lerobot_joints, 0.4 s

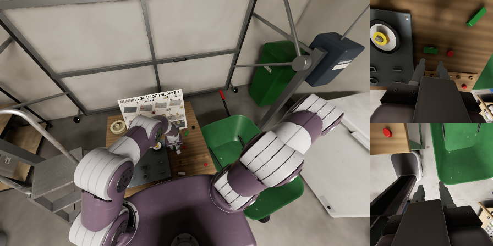R joints 67 13 58 119 -3 -10 -71, 136 -359 135, 1 0 -100, 13 -99 0, 39. L joints -35 41 57 55 -1 24 31, 412 -59 80, 6 -3 -100, -9 -100 2, 32. Torso joints 897. Base. Camera 12 -21 902, 56 -14 -82, -25 -97 0
{"right_j1.pos": 66.7, "right_j2.pos": 13.0, "right_j3.pos": 58.4, "right_j4.pos": 118.5, "right_j5.pos": -3.0, "right_j6.pos": -10.1, "right_j7.pos": -71.5, "right_grip.pos": 41, "left_j1.pos": -35.3, "left_j2.pos": 40.6, "left_j3.pos": 56.7, "left_j4.pos": 54.7, "left_j5.pos": -1.3, "left_j6.pos": 24.1, "left_j7.pos": 31.4, "left_grip.pos": 34, "t1.pos": 896.5, "forward.pos": 0.0, "left.pos": 0.0, "turn_left.pos": 0.0}

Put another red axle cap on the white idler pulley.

{"right_j1.pos": 66.6, "right_j2.pos": 12.9, "right_j3.pos": 58.5, "right_j4.pos": 118.7, "right_j5.pos": -3.0, "right_j6.pos": -10.2, "right_j7.pos": -71.4, "right_grip.pos": 41, "left_j1.pos": -40.7, "left_j2.pos": 60.2, "left_j3.pos": 41.7, "left_j4.pos": 39.6, "left_j5.pos": 0.4, "left_j6.pos": 38.0, "left_j7.pos": 35.4, "left_grip.pos": 34, "t1.pos": 896.5, "forward.pos": 0.0, "left.pos": 0.0, "turn_left.pos": 0.0}
